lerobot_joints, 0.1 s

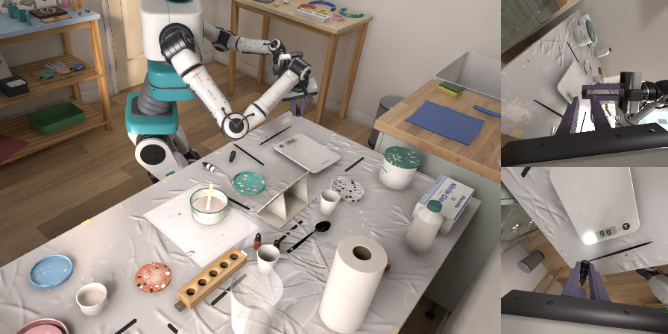R joints 36 34 -19 103 -117 99 123, 511 -192 126, 23 42 -88, -97 5 -23, 19. L joints 50 20 -55 84 -85 51 -147, 508 -116 157, 6 -91 -42, -9 -42 90, 26. Torso joints 337. Base. Camera -14 -1536 903, 20 77 -60, 98 -20 8
{"right_j1.pos": 35.6, "right_j2.pos": 33.7, "right_j3.pos": -19.0, "right_j4.pos": 103.4, "right_j5.pos": -117.1, "right_j6.pos": 98.6, "right_j7.pos": 123.4, "right_grip.pos": 15, "left_j1.pos": 49.8, "left_j2.pos": 19.7, "left_j3.pos": -55.1, "left_j4.pos": 84.3, "left_j5.pos": -84.6, "left_j6.pos": 51.5, "left_j7.pos": -146.7, "left_grip.pos": 21, "t1.pos": 337.4, "forward.pos": 0.0, "left.pos": 0.0, "turn_left.pos": 0.0}

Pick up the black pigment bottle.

{"right_j1.pos": 35.4, "right_j2.pos": 33.9, "right_j3.pos": -18.9, "right_j4.pos": 103.5, "right_j5.pos": -116.9, "right_j6.pos": 98.6, "right_j7.pos": 123.3, "right_grip.pos": 10, "left_j1.pos": 49.7, "left_j2.pos": 19.8, "left_j3.pos": -55.2, "left_j4.pos": 84.5, "left_j5.pos": -84.8, "left_j6.pos": 51.3, "left_j7.pos": -146.4, "left_grip.pos": 21, "t1.pos": 337.4, "forward.pos": 0.0, "left.pos": 0.0, "turn_left.pos": -5.4}
